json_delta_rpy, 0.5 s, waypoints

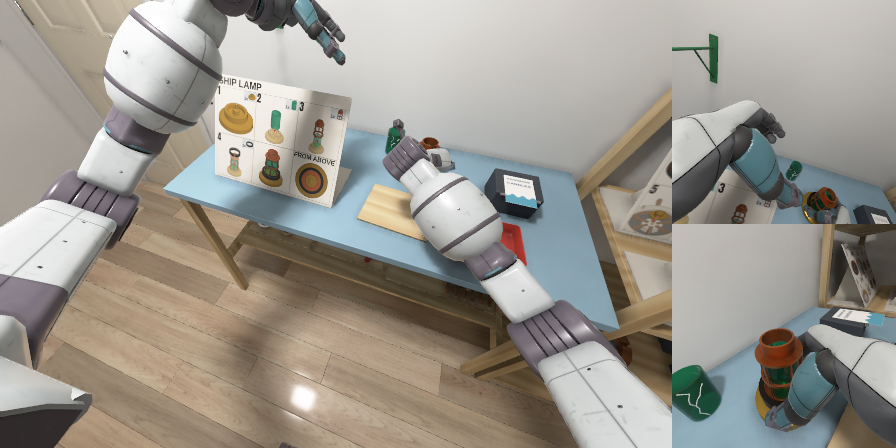R 915 -60 44, 59 17 -79, 36 -93 6, 87, tips 22 3 153, 35 111 154, 9 111 154. L 847 205 375, 24 -73 -64, -95 -31 0, 95, tips 21 0 153, 29 -115 155, 6 -115 155. Base. Camera 214 22 569, 60 17 -78, 28 -96 0

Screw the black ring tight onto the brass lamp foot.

{"right": {"position": {"x": 0.2, "y": -1.9, "z": -0.6}, "rotation": {"roll": 0.5, "pitch": -0.1, "yaw": 46.1}, "grip": 0.81, "thumb": {"thumb_x": -1.1, "thumb_y": -3.8, "thumb_z": 0.0}, "index": {"index_x": -0.5, "index_y": 6.2, "index_z": -0.1}, "middle": {"middle_x": 0.0, "middle_y": 4.5, "middle_z": 0.0}}, "left": {"position": {"x": -0.2, "y": -0.9, "z": 0.5}, "rotation": {"roll": 0.3, "pitch": 0.1, "yaw": 0.0}, "grip": 0.79, "thumb": {"thumb_x": 0.3, "thumb_y": -0.5, "thumb_z": 0.0}, "index": {"index_x": 0.4, "index_y": 0.6, "index_z": 0.0}, "middle": {"middle_x": 0.1, "middle_y": 0.7, "middle_z": 0.0}}, "base": {"forward": 0.6, "left": -0.3, "turn_left": 0.0}}
